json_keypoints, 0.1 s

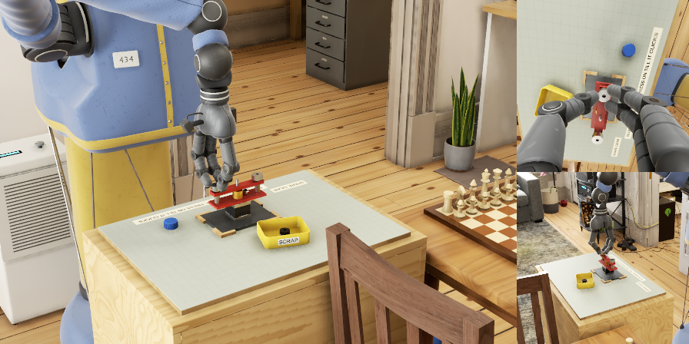R 706 -53 123, 1 -1 -100, -99 -15 -1, 10, tips 0 -18 177, 15 16 178, -15 14 178. Camera 2249 -754 894, -81 42 -41, 47 88 -1
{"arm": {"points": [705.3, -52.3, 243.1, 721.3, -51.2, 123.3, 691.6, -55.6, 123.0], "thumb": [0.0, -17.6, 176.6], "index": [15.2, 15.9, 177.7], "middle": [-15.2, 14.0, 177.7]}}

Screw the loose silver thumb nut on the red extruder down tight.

{"arm": {"points": [705.6, -54.4, 241.9, 715.5, -58.7, 121.9, 696.4, -52.8, 121.8], "thumb": [0.0, -11.6, 174.6], "index": [15.2, 14.8, 177.5], "middle": [-15.2, 13.7, 178.0]}}
